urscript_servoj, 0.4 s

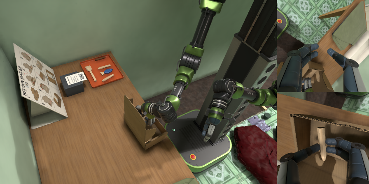R joints -37 25 67 -57 -105 -82, 553 -27 47, 10 -28 -95, -32 90 -30, 11, tips 0 -14 128, 12 14 130, -12 14 131. L joints -20 -26 141 -54 -76 -126, 387 257 176, 32 27 -91, 69 58 42, 23, tips 0 21 146, 12 -20 147, -12 -20 147. Torso joints 652. Base. Camera 915 513 1019, -34 -56 -76, -88 46 5
servoj([-0.6444, 0.4284, 1.1688, -0.9880, -1.8400, -1.4265]) # right
rq_move(233) # right
set_thumb([0.000, -0.014, 0.128]) # right
set_index([0.012, 0.014, 0.130]) # right
set_middle([-0.012, 0.014, 0.131]) # right
servoj([-0.3489, -0.4577, 2.4601, -0.9405, -1.3323, -2.1964]) # left
rq_move(208) # left
set_thumb([0.000, 0.021, 0.146]) # left
set_index([0.012, -0.020, 0.147]) # left
set_middle([-0.012, -0.020, 0.147]) # left
set_torso([0.652])
set_base([0.000, 0.000, 0.0000])

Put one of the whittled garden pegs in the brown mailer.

servoj([-0.6424, 0.4495, 1.0256, -0.9633, -1.7659, -1.3199]) # right
rq_move(255) # right
set_thumb([0.000, -0.009, 0.126]) # right
set_index([0.012, 0.010, 0.129]) # right
set_middle([-0.012, 0.010, 0.129]) # right
set_thumb([0.000, 0.020, 0.146]) # left
set_base([0.000, 0.000, 0.0001])
